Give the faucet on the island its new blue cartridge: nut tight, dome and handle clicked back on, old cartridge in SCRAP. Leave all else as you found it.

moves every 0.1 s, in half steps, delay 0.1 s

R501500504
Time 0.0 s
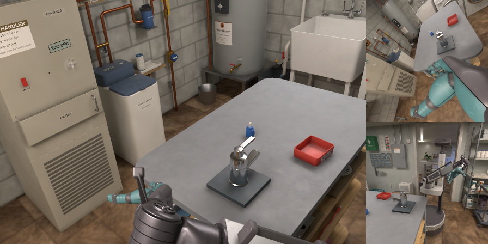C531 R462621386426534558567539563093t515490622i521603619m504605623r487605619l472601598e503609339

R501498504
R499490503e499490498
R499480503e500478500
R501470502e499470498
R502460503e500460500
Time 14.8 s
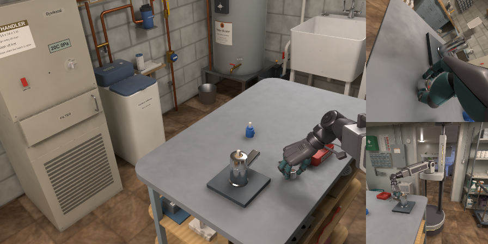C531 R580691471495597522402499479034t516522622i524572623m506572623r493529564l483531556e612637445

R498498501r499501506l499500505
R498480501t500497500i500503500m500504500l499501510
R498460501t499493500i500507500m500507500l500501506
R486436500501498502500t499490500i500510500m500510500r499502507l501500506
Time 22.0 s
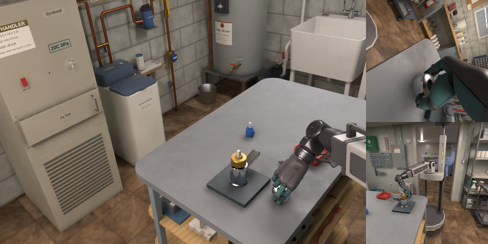C531 R564690447469592525439501421056t515511622i524583624m506582623r492529565l483531556e599637435

R499498503m500502500
R499482503t500495500i500506499m500506500r499501504l499501504
R498462501t500499500i500504500m500502500r499501506l499500507
R492442506500504500500l499500510
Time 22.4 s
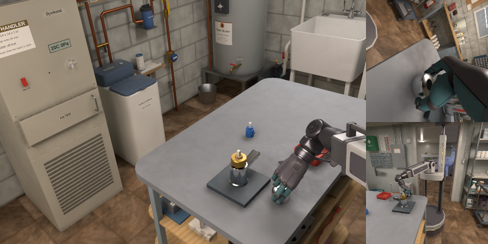C531 R564689447469592524439501421062t515508622i524586623m506585623r492529565l483531557e599636435

R482428512499512498500r500500506l500500506
R462416523495536496500i500499500r500500505l501500506
R442410532491560494500i500498500r500500505l501500505
R428410540486574493500i500498500r500501503
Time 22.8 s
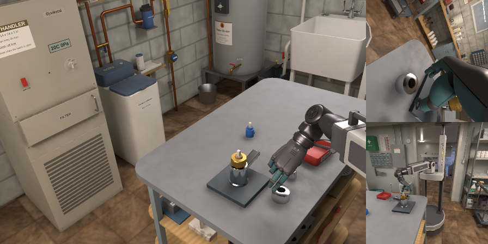C531 R559672450476593527426501433064t515508622i524588623m506586623r492530575l482531566e595620434

R425414545481578493500r500501502l500501502
R421422550476578497500r500501501l500501502
R419432552472576497500
R424456548474564498500l500501502
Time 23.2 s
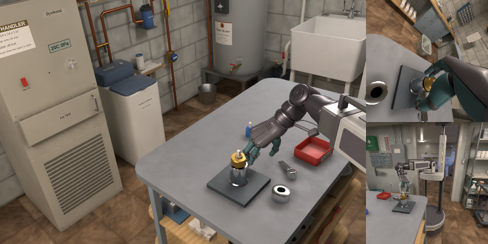C531 R546657458493597522403499474063t515508622i524587623m506586623r492531578l482531569e585609434

R437484542480550499500
R458514528488530501500
R477532516493516500500
R492526506
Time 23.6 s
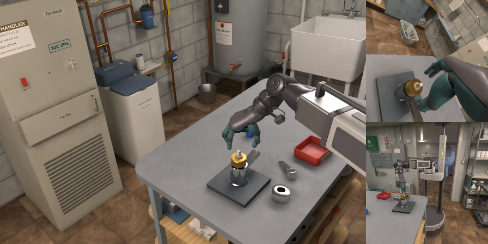C531 R534652465501600508401500510063t515508622i524587623m506586623r492531578l482532570e572604440

R498512504
hold
hold
hold
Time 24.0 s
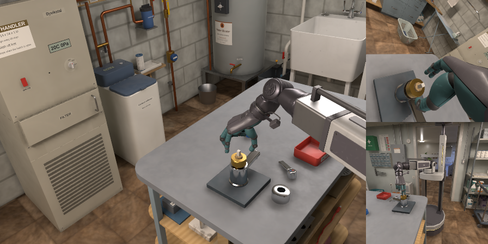C531 R532656466501600507401500513063t515508622i524587623m506586623r492531578l482532570e571607441

R500512500
R500526500t500502500i500498500m500498500
R498538501t500505500i500495500m500495500
R498540501t500509500i500491500m500491500
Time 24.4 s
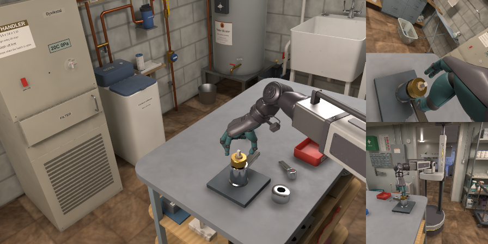C531 R532659466501600507401500513062t515509622i524586623m506586623r492531578l482532570e571609440

R500536500t500511500i500490500m500489500
R500526500i500489500m500489500
R500516500t500506500i500489500m500492500
R501510502t500500499i499498500m500497499r500500499l501500500
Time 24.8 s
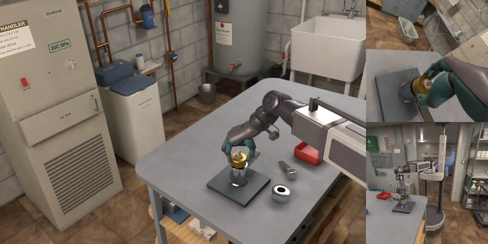C531 R532665465501600507401500513045t515517623i524576623m506577624r492531578l482532570e571615440

Rt501508497i499496499m500494497r500499496l501499497
R501504502500500500500t502515496i498493499m500491497l501499496
R501502502t502514497r500499496l502499496
Rt501517497i499489499m500487498r500499496l502499496
Rr500499496l502500496
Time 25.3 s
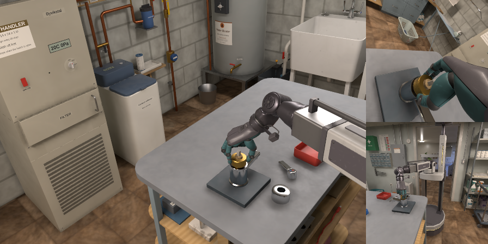C531 R532666465501600507401500513044t515517621i524576623m506576623r492530575l483531567e571616440

Rr500499496l501499496
Rm500488497r500499496l501499496
Rr500499496l500500497
hold
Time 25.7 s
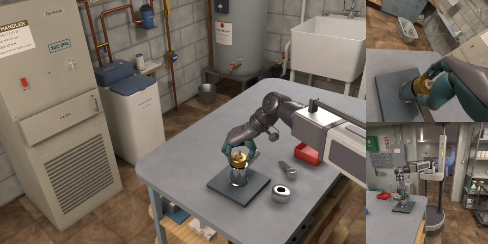C531 R532666465501600507401500513043t515517622i524575623m506575623r492529570l484530560e571616440

Rr500499496l500500498
R501502502500488500500
R503502501500464500500r500500496l500501498
R504502502499436498500
R504502502499410498500
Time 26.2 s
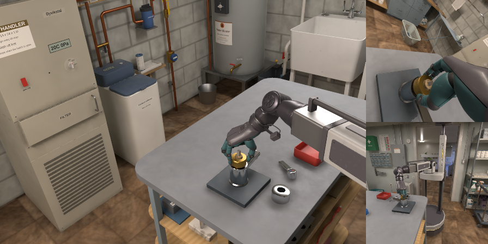C531 R532666465499600507400500497043t515517622i524575623m506575623r492528566l483530557e571616446

R502502503500394500500t501509499i499495500m500494499r500500499
R502502503500390500500t500499500i500499500m501500500r500500501l500499501
R502502503499400498500i500501500m500501500
R502502503499418498500m500501500
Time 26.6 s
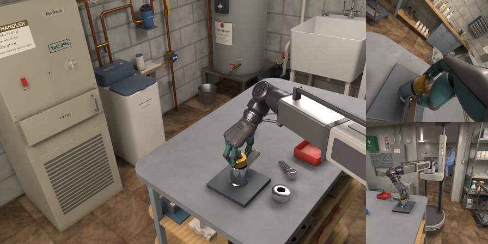C531 R532666465495600507422500438044t515516622i524576623m506576624r492528566l483531557e565616460

R501502504497460499500t500499500i500501500m500501500
R499500503497514499500i500501500m500501500
R501500502499564498500t499495500i500505500m500505500r500500501l500500501
R502500499500600500500i500506499m500506499r500501504l500500502
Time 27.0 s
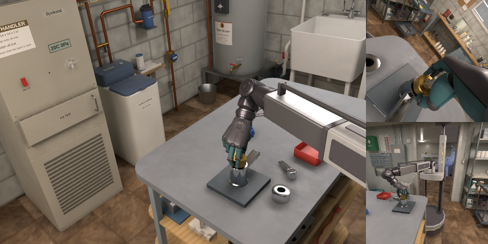C531 R532666466494600504443500418048t515515622i524578623m506578624r492528567l483530558e560616466

R500498500500618500500t500498500i499504500m500504499r499501506l500501508
R500498500500624500500t500501500r499502508
R498498501501626502500r499502507l500501507
R497498499503626501500i500499500r500501503
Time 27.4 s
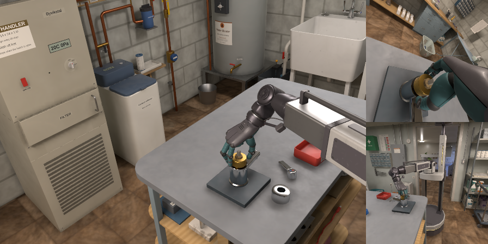C531 R532667466500600506400501493056t515512622i523583623m506583623r491530574l483531564e571616443

R498498501503622501500r500501502
R498498501503618501500l500501503
R498498501503614501500r500501501
R497498502503614501500
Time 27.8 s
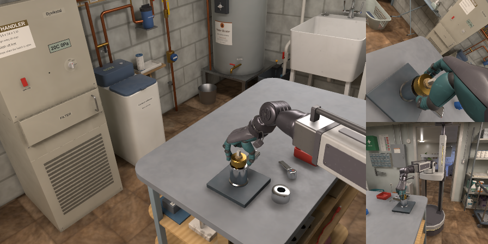C531 R533667465505600504424501564055t515512622i524582623m506583623r491531577l483531567e567616428

R495498503502618499500t500502500m501498500l499501503
R496500505502622499500t500505500i500497500m501495500
R499500506502624496500m500495500
R501500504501626497500i500497500m500495500
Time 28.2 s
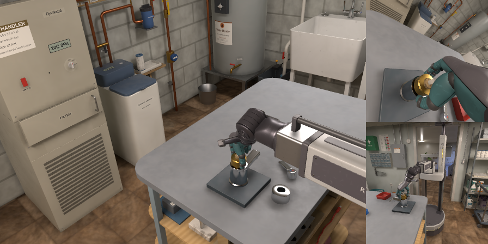C531 R532667465506600499497501600052t515514622i524581623m507581623r491532578l482532570e551616420

R501498504501620497500i500497500m499500500
R501498504501598497500t500497500i500496500m500501500
R499498503499564496500i500496500
R499498503499506498500t501500500i500499500m500499500l501500500
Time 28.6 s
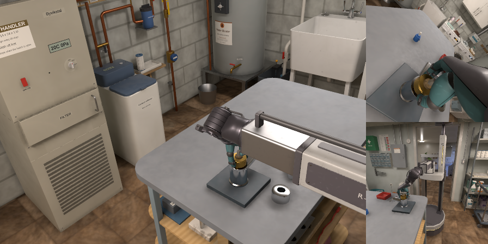C531 R532666466503600495575501566048t514515622i524578623m506579623r491532578l481532571e529616430

R500498500499450498500t501508499i499496500m500495500r500499498l501500499
R501500497499408498500t501516497i499493499m500492498r500499496l502499496
R499500498500386500500t501518496i499491499m500491498
R500500500501376502500i499490499m500491498r500499496l502499496
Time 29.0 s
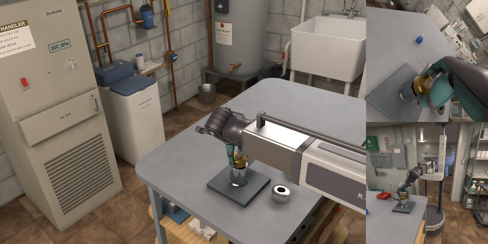C531 R532666466506600496543501590044t515518622i523577623m506577623r492531576l482532568e541616422

R502498499501374502500t501516497i499489499m500489498r500499496l502499496
R502498499501376502500r500499496l501499496
R503498501501380502500r500499496l501499496
R503498501501384502500r500499496l501499496
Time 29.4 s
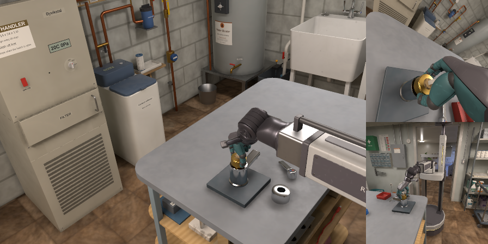C531 R532666465507600502458501591043t515519622i524577623m506577623r492530572l483530563e561616422

R503500501501386502500
R501500502499382503500t500516496r500499496l501500498
R501500502499378503500
R502500503499374503500r500499496l500501499
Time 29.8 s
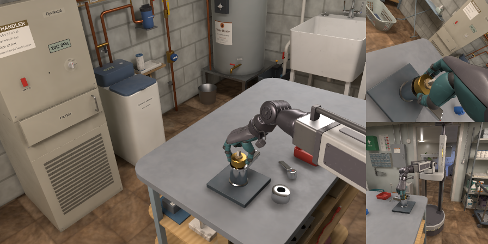C531 R532666465504600506408501540043t515518622i524576623m506577623r492529569l484529560e570616433

R502500503498374501500t500514497i499492499m500492498
R502500503498374501500t500505499i500497499m500497499r500500499
R502500503498376501500t501500500i500501500m500501500r500501502l500500501
R501500504498394501500t500499500
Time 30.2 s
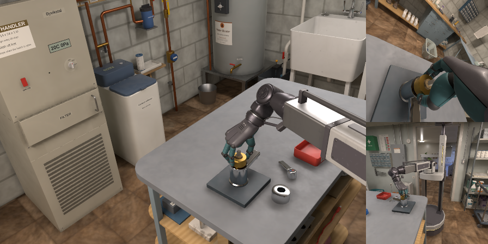C531 R532666465496600507417500444044t515517622i524576623m506577623r492528567l483530558e565616461

R499498503497420499500i500501500m500501500r500500501
R499498503497476499500t499499500i500501500m500501500
R499500503499532498500t499498500i500503500m500503500
R500500500499580498500t500496500i500504500m500504500
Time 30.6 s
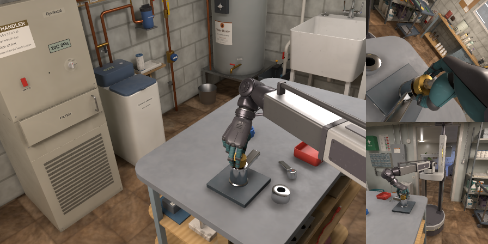C531 R532666466494600504447500415048t515516622i524578623m506578623r492529569l483530559e559616467

R502500499500610500500t500497500
R500498500501622502500t500499500r500500503l500501504
R500498500501624502500l500500505
R498500501500626500500
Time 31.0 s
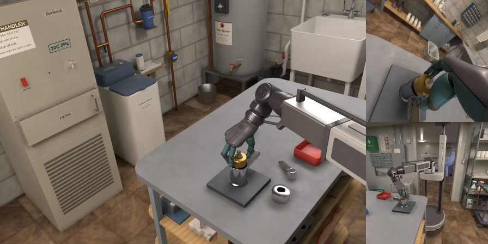C531 R532666466499600507402500480054t515513622i524582623m506582623r492529570l483530561e571616446

R498500501500626500500r499501503l499501507
R498498501503620501500r499501503l499502506
R498498501504616499500r499501503
R497498502503614501500r500501503l500502504
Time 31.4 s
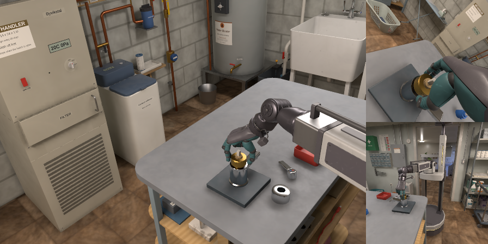C531 R532666465504600504416501554054t515513622i524582623m506582623r492529574l482531566e568616430

R497498502503616501500i500499500m501500500r500502503
R498498504502620499500t500503500i500496500m501496500r500501502
R499500506502622496500t500504500i500495500m500495500
R499500506502624496500t500504500i500495500m500495500
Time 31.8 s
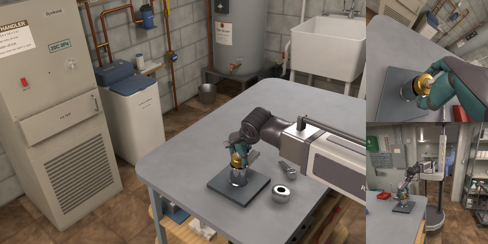C531 R532666465506600499484502599053t515513622i524581623m506582623r491531578l482533570e554616420

R499500506501626497500t500503500i500499500m500495500
R499498503501612497500t500499500i500501500m500499500
R499498503501590497500t501504499i499497500m500497499r500500498l501500500
R499498503501558497500t502512498i499493500m500493498r500499496l501499497
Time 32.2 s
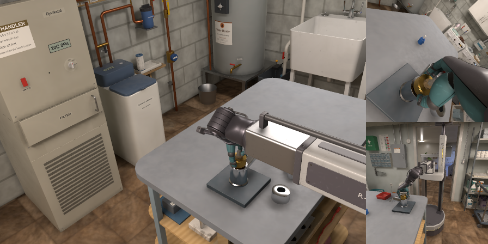C531 R532666466504600495570501572048t514516622i524579623m506578623r491531578l482533570e530616429

R499500503499526498500t502517496i499490499m500490497
Rt502516497r500499496l502499496
Rt502517497i499489499m499489498r500499496l502500496
Rr500499496l502500496
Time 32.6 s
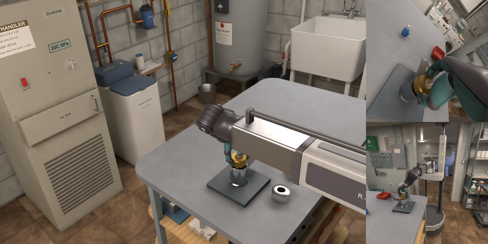C531 R532666466503600495582500558044t515518621i524577623m507577623r492530575l482532567e528616432

R500500500499484498500t502517496i499490499r500499496l501499496
R500500500499458498500r500499496l500499496
R500500500500424500500
R500500500501396502500t500517496r500499496l500500497
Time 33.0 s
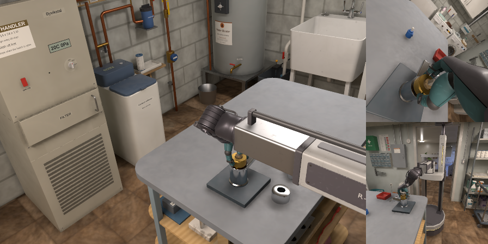C531 R532666466505600495569500573043t516518622i524576623m506576623r492529571l483531561e533616427

R500500500501380502500r500499496l501500497
R499500498500376500500
R501500497501376502500m501490497r500500496
R502500499501378502500
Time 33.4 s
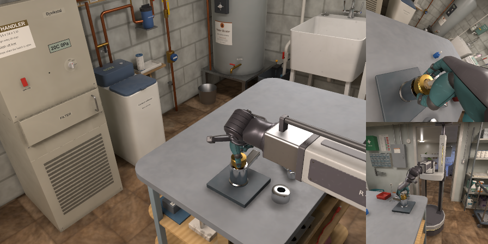C531 R532666466507600499502501600043t515518622i524577623m505576623r492528567l484531558e548616420

R503498501501382502500
R503498501501384502500
R503500501499384503500
R504500502499380503500
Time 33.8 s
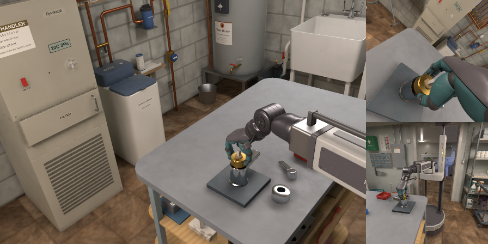C531 R532666465506600505426501568043t515518622i524577623m506577623r492528566l484531557e566616426

R502500503498376501500
R501500502498376501500
R501500502498374501500t500510498i499494499m500494498
R502500503498374501500t500502500i500499500m500499500r500500499
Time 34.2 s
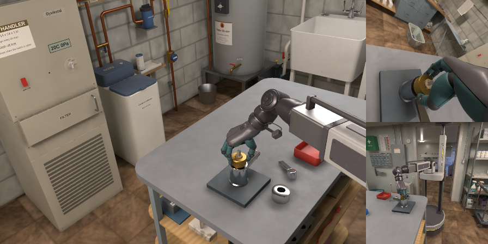C531 R532666465500600508401501488043t515518622i524576623m506576623r492528566l484531557e570616446

R502500503497382499500t499500500i500501500m500501500r500500501
R501500504497404499500t500499500i500501500m500501500r499500500
R499500503497442499500i500501500m500501500r500500499
R501500502497500499500i500501500m500502500r500500499
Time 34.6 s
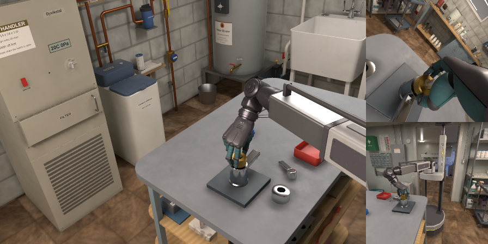C531 R532666466494600505445500416047t515516622i524578623m506578623r492528566l484531557e559616467

R500500500497554499500t500497500i500504500m500504500
R500500500500594500500t500496500
R500498500500616500500
R500498500500624500500t500499500r500500503l499500505
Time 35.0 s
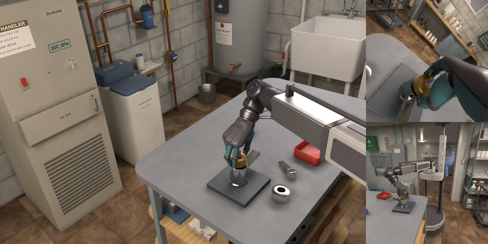C531 R532666466496600506421500438052t515514622i524581623m506581623r492528566l484531557e565616461

R500498500500626500500
R500500500501626502500r499502507l499501510
R500498500503624501500r499502506l499501506
R498498501503618501500l500501504
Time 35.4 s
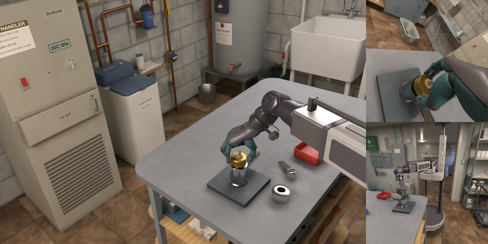C531 R532666466502600505403501523054t515513622i524582623m506582623r492528570l483530562e571616438

R497498502503614501500r500501503l500501502
R497500502503614501500r500501503l500501502
R497500502502618499500t500501500i500498500m500498500r500501503l500501505
R498498504502622499500t500504500i500494500m500495500
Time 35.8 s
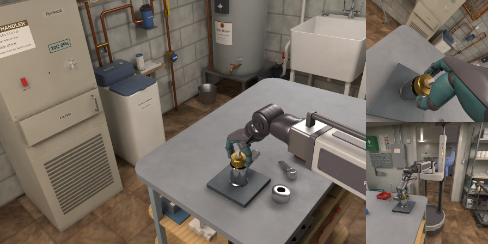C531 R532666465506600502451501587054t515513622i524582623m506582623r491530576l482532567e561616422

R497498507503624498500
R500498507502626496500t500504500i500499500m500495500
R501500504501622497500m500501500
R499498503501604497500t500499500
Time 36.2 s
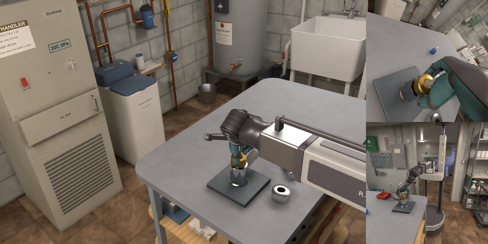C531 R532666466505600497536501593047t515516622i524578623m506578623r491531579l482532570e541616422

R499500503498574497500t501504499i499496500m500496499r500500498l501500500
R499500503499518498500t501511498i499492499m500491498r500499496l501499497
R501500502499460498500t502517497i499489499m500489498l501499496
R500498500499414498500t501516497r500499496l502499496
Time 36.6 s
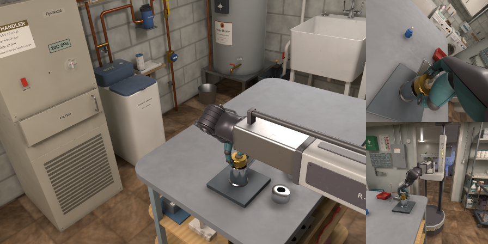C531 R532666466504600495577501564045t515517621i524577623m506578623r491531578l482532569e529616431

R500498500500388500500t501517496i499490499m500490498r500499496l502499496
R500498500501378502500t500517496r500499496l501500496
R502498499501376502500r500499496l501499496
R502498499501376502500r500499496l501499496
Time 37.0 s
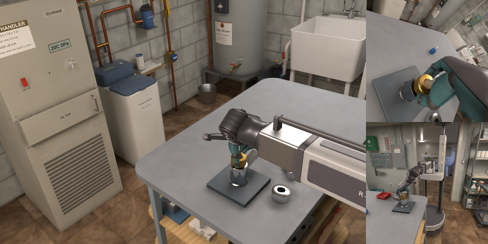C531 R532666466507600498516501599044t516518622i524577623m506577623r492530573l484531564e545616421

R502498499501380502500r500499496l501500497
R503498501501384502500
R503498501501386502500r500499496l500501499
R504500502499382503500
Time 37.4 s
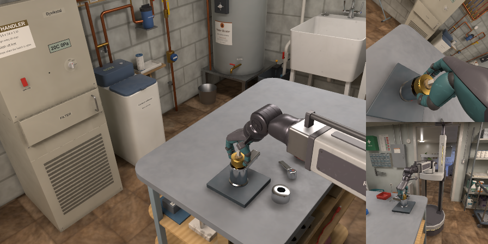C531 R532666465507600504435502576044t515518622i524577623m506577623r492529569l484530559e564616424

R502500503499378503500r500500496l500500498
R502498503499374503500
R502500503498374501500t500515497i500491499m500491498l500500499
R502500503498374501500t500507499i500496500m500496499r500500499l500500501
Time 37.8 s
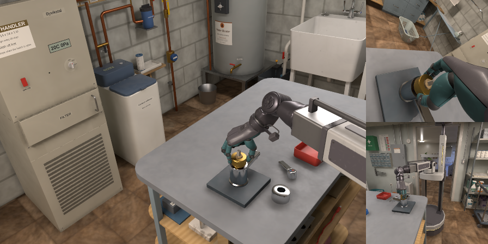C531 R532666465501600508400501501044t515518622i524577623m506577623r492528566l484530557e571616443

R501500504498374501500t500501500i500501500m500501500r500500501
R501500504497390499500t500499500
R499500503497414499500i500501500m500501500r500500501
R501498502497464499500t500499500i500501500m500501500
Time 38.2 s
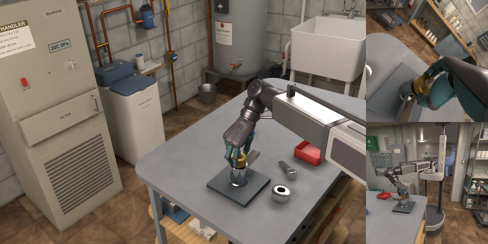C531 R532666466494600506434501425047t516517622i524578623m506578623r492528567l483530558e562616464

R501498502497522499500t500498500i500502500m500502500
R500500500499574498500t500497500i500503500m500504500
R500500500500606500500r500500502l500500502
R500500500500620500500i500502500r500502505l500499505
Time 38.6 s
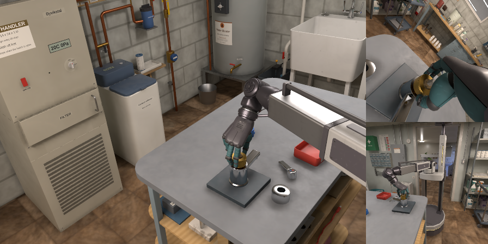C531 R532666466495600505429500430051t515514622i524580623m506580623r492528567l483530558e563616463

R500498500500624500500r500502506l499501508
R498498501501626502500r499502506l499501506
R498498501501626502500r499501505l500501504
R498500501503622501500l500501502
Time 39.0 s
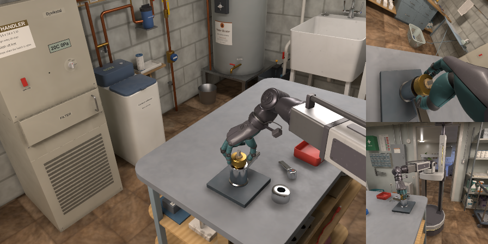C531 R532666466501600506400501509054t515513622i524582623m506582623r492530574l482531565e571616442

R498500501503620501500r500501503l500501505
R497498502503618501500
R497498502502618499500l500501502
R495498503502620499500t500503500i500496500m500496500l500501502
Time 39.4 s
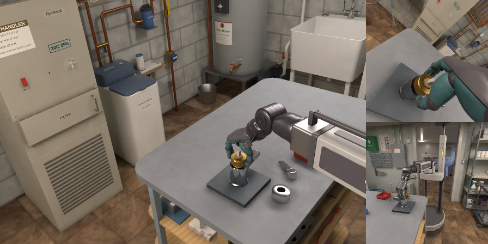C531 R533666465505600502443501582054t515513622i524582623m506582623r491531578l482532569e563616423

R497500507503622498500t500504500i500494500m500495500
R499500506502624496500m500495500
R501500504501626497500t500503500i499500500m500495500
R501498504501614497500i500501500m501500500
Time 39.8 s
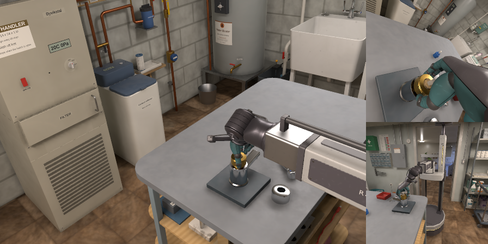C531 R532666466505600497536501593047t515516622i524578623m506578623r491532579l482532570e538616424

R501498504501592497500t500499500
R499498503498562497500t500504499i500496500m500497499r500499498l500500499
R501500502498530497500t501512498i499492500m499492498r500499496l501499497
R501500502t501518496i499489499m499488497l501499496
